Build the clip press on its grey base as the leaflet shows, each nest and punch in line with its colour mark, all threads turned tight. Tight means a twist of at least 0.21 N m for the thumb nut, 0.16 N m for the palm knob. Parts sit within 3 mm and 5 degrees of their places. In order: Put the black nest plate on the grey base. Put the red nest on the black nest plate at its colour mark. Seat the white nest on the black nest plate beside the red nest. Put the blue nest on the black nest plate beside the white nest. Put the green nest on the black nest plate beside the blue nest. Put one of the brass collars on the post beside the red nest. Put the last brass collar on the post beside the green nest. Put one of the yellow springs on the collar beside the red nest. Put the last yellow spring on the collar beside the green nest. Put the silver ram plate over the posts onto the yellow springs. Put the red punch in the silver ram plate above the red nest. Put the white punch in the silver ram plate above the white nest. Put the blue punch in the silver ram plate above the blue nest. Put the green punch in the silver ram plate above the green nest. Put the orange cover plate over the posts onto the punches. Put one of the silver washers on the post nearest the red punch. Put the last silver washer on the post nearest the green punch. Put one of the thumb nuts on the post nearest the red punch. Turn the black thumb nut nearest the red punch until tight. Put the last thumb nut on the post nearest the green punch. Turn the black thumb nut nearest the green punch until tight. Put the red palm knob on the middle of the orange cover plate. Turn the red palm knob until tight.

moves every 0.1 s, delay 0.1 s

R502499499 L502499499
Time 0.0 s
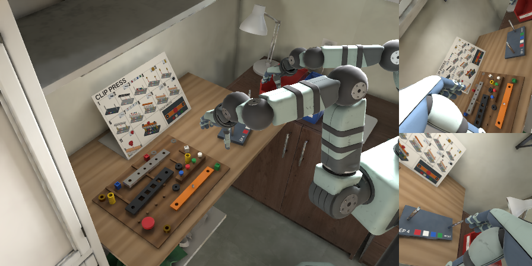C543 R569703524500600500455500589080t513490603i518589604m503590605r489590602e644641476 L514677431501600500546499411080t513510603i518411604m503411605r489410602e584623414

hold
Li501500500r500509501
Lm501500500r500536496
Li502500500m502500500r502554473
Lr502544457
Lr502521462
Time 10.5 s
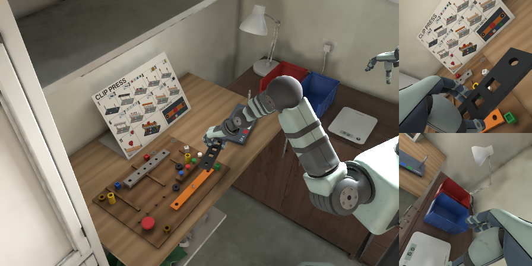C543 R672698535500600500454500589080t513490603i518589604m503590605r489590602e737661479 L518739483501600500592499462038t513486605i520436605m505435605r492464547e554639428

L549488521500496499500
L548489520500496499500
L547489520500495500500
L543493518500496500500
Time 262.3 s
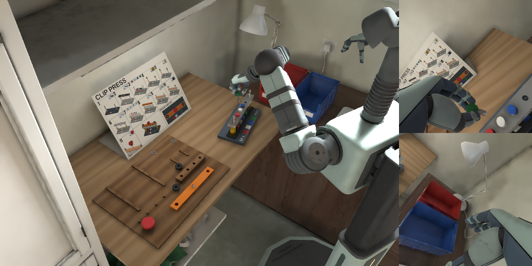C543 R660698571500600500453500588080t513490603i518589604m503590605r489590602e725661517 L545728554500600500589500455010t513473604i519450605m505450606r492464546e558652484

L522502528
L515511519
L508518511
L503521504
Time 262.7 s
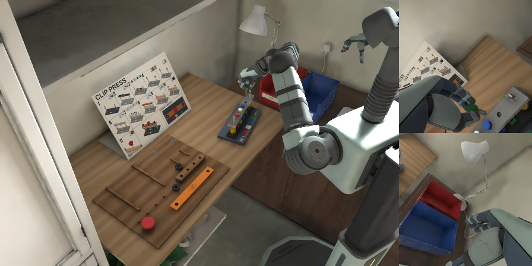C543 R660698571500600500453500588080t513490603i518589604m503590605r489590602e725661517 L552731563500600500590500456010t513473604i519450605m505450606r492464546e567658490

L500520500
L499515498
L500509498
L500504498
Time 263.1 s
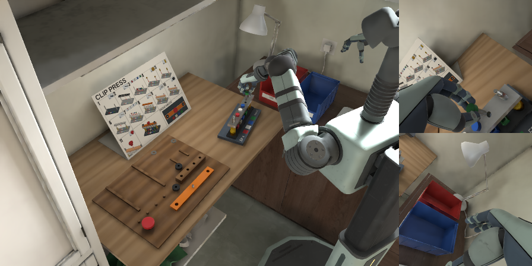C543 R660698571500600500453500588080t513490603i518589604m503590605r489590602e725661517 L553739564500600501590500456010t513473604i519450605m505450606r492464546e567664493

L500501498
hold
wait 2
Lt499485495i499508497
L499499497
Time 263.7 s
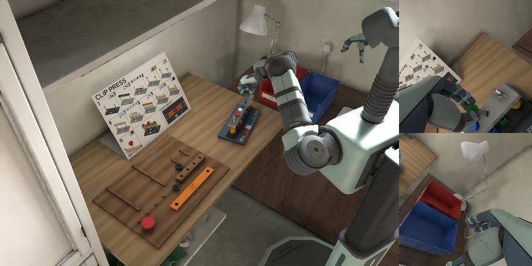C543 R660698571500600500453500588080t513490603i518589604m503590605r489590602e725661517 L553740564500600501590500456010t513473604i519450605m505450606r492464546e567664493

hold
hold
L499499498
hold
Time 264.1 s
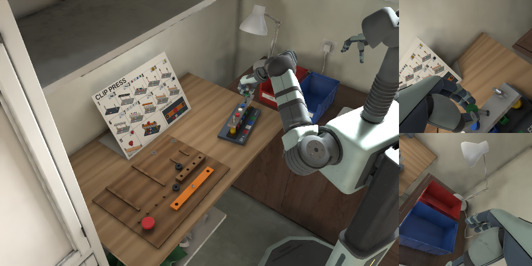C543 R660698571500600500453500588080t513490603i518589604m503590605r489590602e725661517 L553740564500600501590500456010t511473604i520451605m505450606r492464546e567664493

L499500498499500500500
L498501500497500500500
L498503501495500500500
L499503501
L500503499
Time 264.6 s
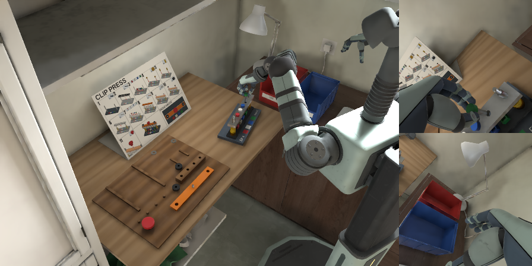C543 R660698571500600500453500588080t513490603i518589604m503590605r489590602e725661517 L552740564500600497590498456010t511473604i520451605m505450606r492464546e569666494

L500503498
L500504498t502485495
L499505498
L499506498
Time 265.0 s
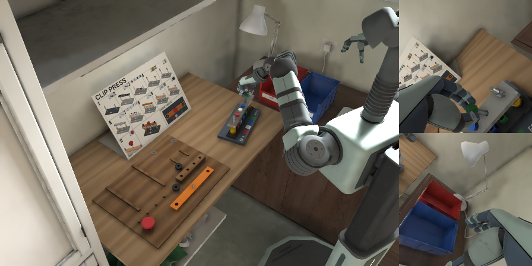C543 R660698571500600500453500588080t513490603i518589604m503590605r489590602e725661517 L552742564500600495590498456010t511473604i520451605m505450606r492464546e569667494

L499506498
L500505498
L500505498
L500505498
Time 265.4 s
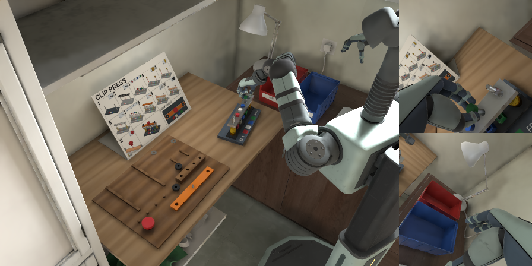C543 R660698571500600500453500588080t513490603i518589604m503590605r489590602e725661517 L552745564500600496590498456010t512473604i520451605m505450606r492464546e569669495

L499505498
L499505498
L499505498
L500505498
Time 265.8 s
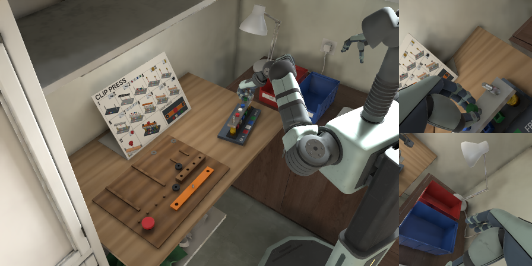C543 R660698571500600500453500588080t513490603i518589604m503590605r489590602e725661517 L552748564500600496590498456010t512473604i520451605m505450606r492464546e569670495

L500505498
L500505498
L500503498
L500501498500500500500t501488496i499505498m500507497
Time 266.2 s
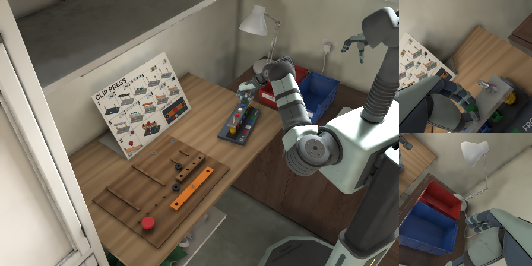C543 R660698571500600500453500588080t513490603i518589604m503590605r489590602e725661517 L552750564500600495590498456010t512473604i520451605m505450606r492464546e569671496

Lt500496499i500502499m500502499
Lt500501500i500499500m500499500
hold
L499499499i500499500m500499500
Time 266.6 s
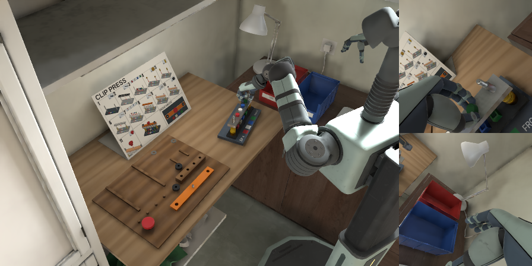C543 R660698571500600500453500588080t513490603i518589604m503590605r489590602e725661517 L552750564500600495590498456013t512475605i520450605m505449606r492464546e569672496

Lt500500499i500499500m500498500
Lt500502500i500497500m500496500
Lt500507500i500493500m500492500r500501503
Li500493500m500491499r500502505
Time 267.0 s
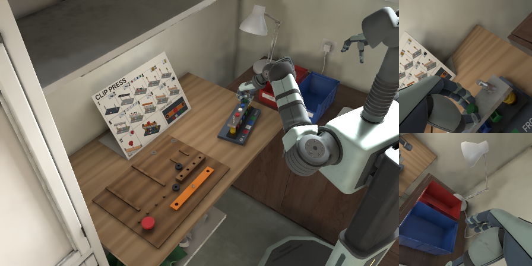C543 R660698571500600500453500588080t513490603i518589604m503590605r489590602e725661517 L552750564500600495590498456015t512476604i520448605m505447606r492464546e569672496

Lt501504500m500495499r500502506
Lr500501505
Lt501499500i500499500m500501500r500501504
hold
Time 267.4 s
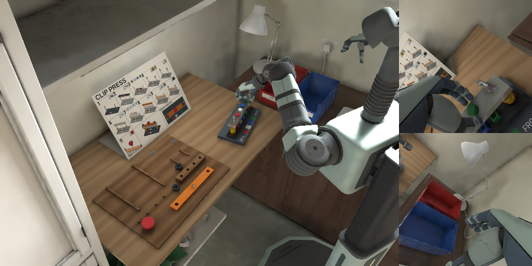C543 R660698571500600500453500588080t513490603i518589604m503590605r489590602e725661517 L552750564500600495590498456028t512481605i520442605m505440605r492466553e569672496

hold
L500492498r500500501
L499483498
L498470497
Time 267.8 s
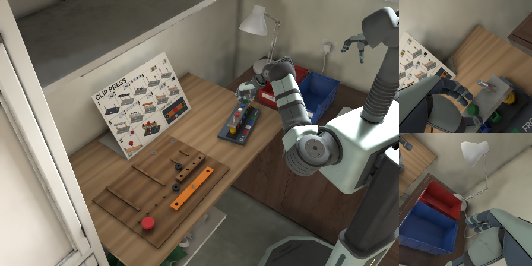C543 R660698571500600500453500588080t513490603i518589604m503590605r489590602e725661517 L552748564500600495590498456027t513480605i520441605m505441605r492467555e569670495

L497463494t500501500i500499500
L491466486e488477488
L484475478500501500500i500499500m501499500e475477484
L474489468500502500500t500501500e464477479
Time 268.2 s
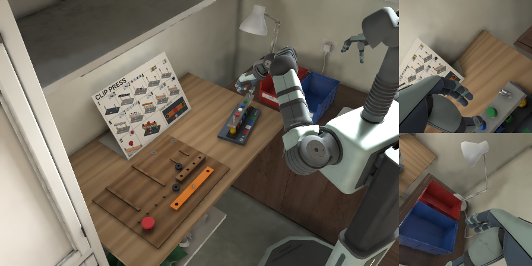C543 R660698571500600500453500588080t513490603i518589604m503590605r489590602e725661517 L551736562500600496590498456027t513481605i520441605m505441605r492467555e567662492

L468500460500502500500t500502500i500498500m500498500
L466505456501502499500
L467506455501503499500
L467506456t500501500m500499500
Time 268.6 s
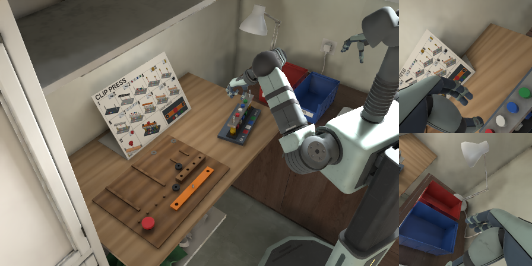C543 R659698571500600500453500588080t513490603i518589604m503590605r489590602e725661517 L538734547500600496588498453031t513482605i520439605m505439605r492467555e550653481

L466506455500502500500t500502500i500499500m500499500
L466506456500503500500m500499500
L466507456i500499500m500499500
L466507456501502500500t500501500i500499500m500498500e467504458
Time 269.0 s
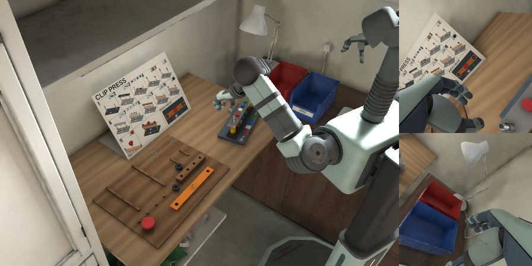C543 R660698571500600500453500588080t513490603i518589604m503590605r489590602e725661517 L525737529500600497586498450033t512484605i520438605m505438605r492467555e534649466

L466506456501502500500t500501500i500498500e467508454
L465506455500502500500t500502500
L465506455500502500500m500499500
L466506455501502500500i500499500m500499500
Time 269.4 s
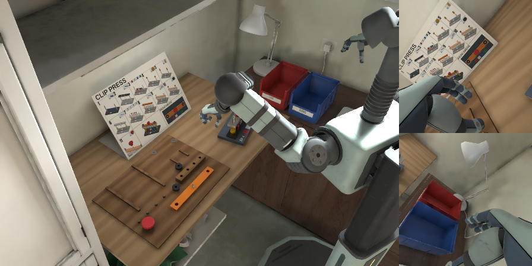C543 R660698571500600500453500588080t513490603i518589604m503590605r489590602e725661517 L510740512500600498585498447036t512485605i520436605m505436605r492467555e521652447

L467506455501502500500t500501500m500499500
L472508454500502500500t500501500i500498500m500499500
L479510454500502500500m500499500
L488510462500502500500e493534450
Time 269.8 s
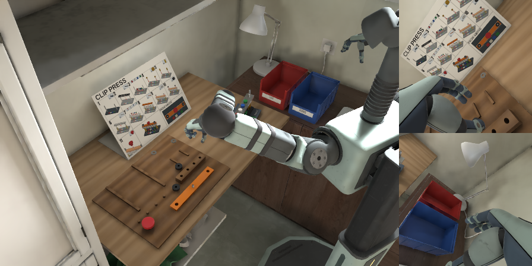C543 R659698571500600500453500588080t513490603i518589604m503590605r489590602e725661517 L497743493501600499583499444039t512486605i520435605m505435605r492467555e512660422

L496509471e496533463
L500508475
L501508476500501500500e498555469
L501508478
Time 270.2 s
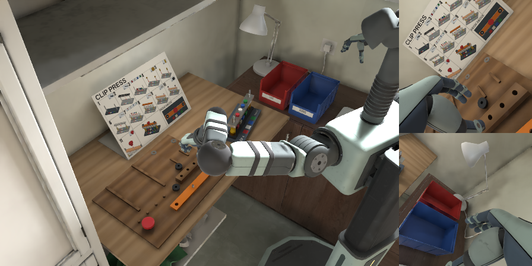C543 R659698571500600500453500588080t513490603i518589604m503590605r489590602e725661517 L494747480501600500582499442040t512487605i520434605m505434605r492467555e510674404

L502508481500501500500e504570483
L502508482500501500500e508543485
L501507481e511522485
L502506481e511515484
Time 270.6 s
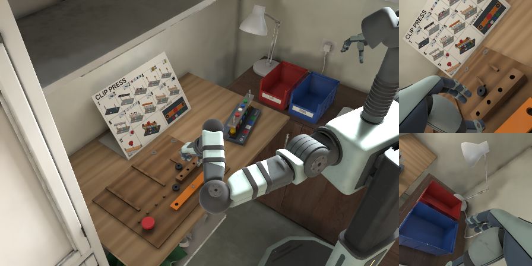C543 R659698571500600500453500588080t513490603i518589604m503590605r489590602e725661517 L494751472502600501580499441040t512487605i520434605m505434605r492467555e512702394

L502505482500501501500e512515484
L502512479500501500500e517521481
L501519476500501500500e523523476
L501525479e523517477
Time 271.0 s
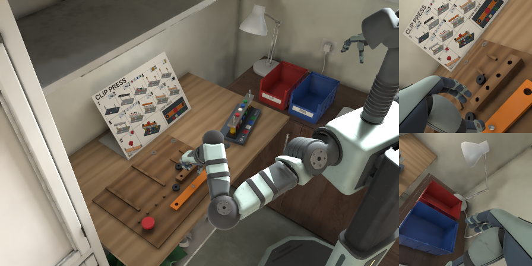C543 R659698571500600500453500588080t513490603i518589604m503590605r489590602e725661517 L495754464501600500580499440040t512487605i520434605m505434605r492467555e518710386

L501528487e517509483
L501523496500500500500e508501491
L501516500e503498495
L501509500e501497498
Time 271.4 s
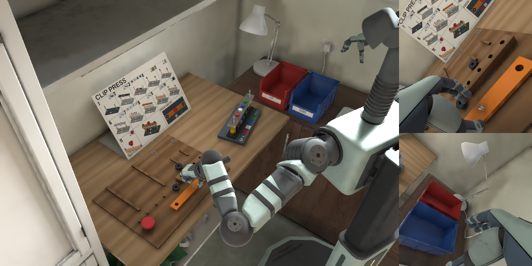C543 R659698571500600500453500588080t513490603i518589604m503590605r489590602e725661517 L495766459501600500580499439040t512487605i520434605m505434605r492467555e525714379

Le501500499
hold
hold
hold
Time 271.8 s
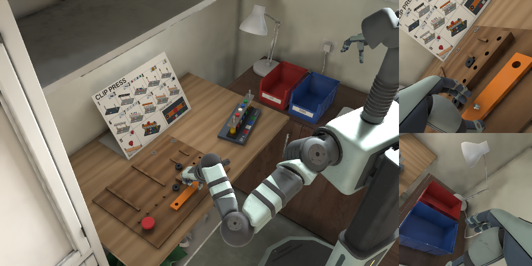C543 R659698571500600500453500588080t513490603i518589604m503590605r489590602e725661517 L495767459501600500580499439040t512487605i520434605m505434605r492467555e525714378

hold
hold
L501499501
hold
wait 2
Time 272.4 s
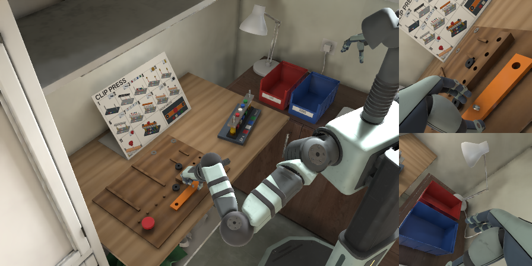C543 R659698571500600500453500588080t513490603i518589604m503590605r489590602e725661517 L495767459501600500580499439040t512487605i520434605m505434605r492467555e525714379

L501501500
L501503501
L500504502
L500505501
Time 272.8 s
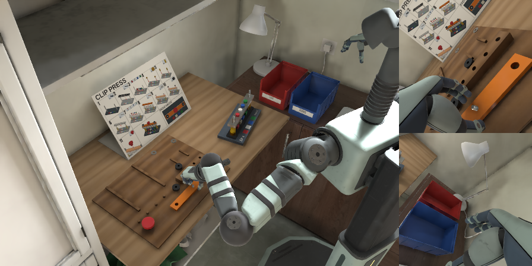C543 R659698571500600500453500588080t513490603i518589604m503590605r489590602e725661517 L495768460501600500580499439040t512487605i520434605m505434605r492467555e524714379

L500505500
L500505500501500500500
L500505500
L501506500
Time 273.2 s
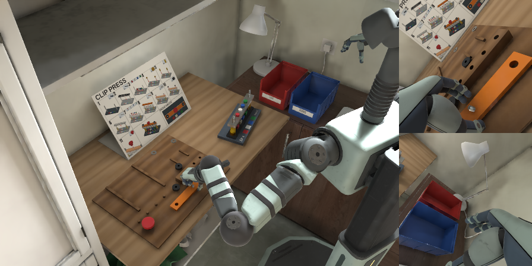C543 R659698571500600500453500588080t513490603i518589604m503590605r489590602e725661517 L495770460501600501580499439040t512487605i520434605m505434605r492467555e525714379

L501506499
hold
L501501499
hold
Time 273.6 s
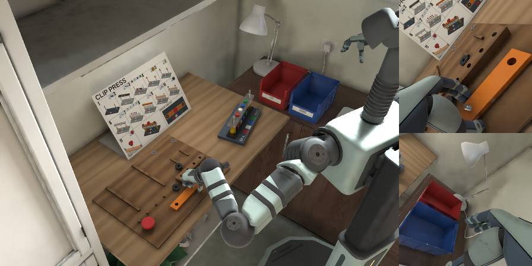C543 R659698571500600500453500588080t513490603i518589604m503590605r489590602e725661517 L495772460501600501580500439040t512487605i520434605m505434605r492467555e525715378

Lt500497500i500503500m500503500
L500499500t500495500i500505500m500505500
Lt500495500
Lt500495500i500505500m500505500
Lt500496500i500505500m500505500
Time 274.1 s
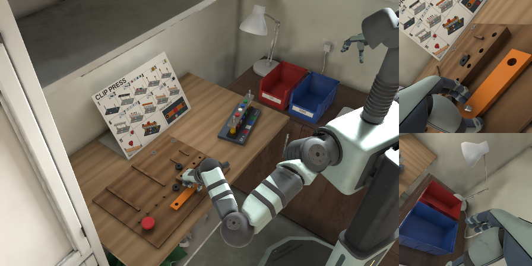C543 R659698571500600500453500588080t513490603i518589604m503590605r489590602e725661517 L494772460501600501580500439031t512482605i520438605m505438605r492467555e525715378

Lt500496500i499500500m501500500
Lt501492498i499503499m500503498r500500499
Lt502482495i499508498m500508497r500500498
Lt503474490i499513496m499513495r500500497
Lt502475491
Lt502475491i498514496m499514495r500500498
Li498514497r500500498
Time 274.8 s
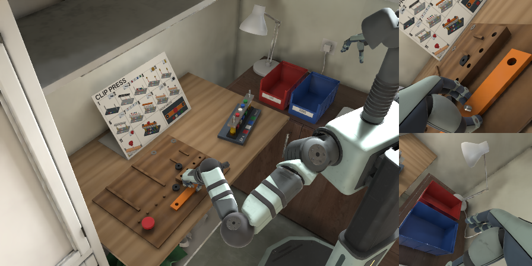C543 R659698571500600500453500588080t513490603i518589604m503590605r489590602e725661517 L495772460501600501580500439026t513479604i520440605m505440605r492466553e525715378

Lr500500498
hold
Lm500513496r500500498
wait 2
L501497500r500499498
L501493500
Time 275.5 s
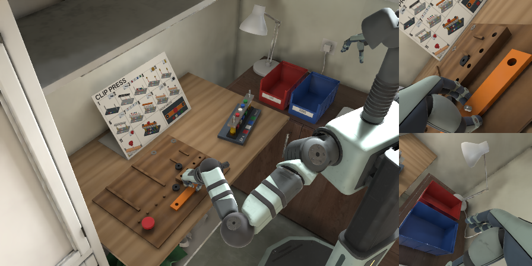C543 R659698571500600500453500588080t513490603i518589604m503590605r489590602e725661517 L494772460501600501580500439026t512479604i520441605m505441605r492466549e525715378

L500485499
L501478500
L504470504r500499499
L507465510
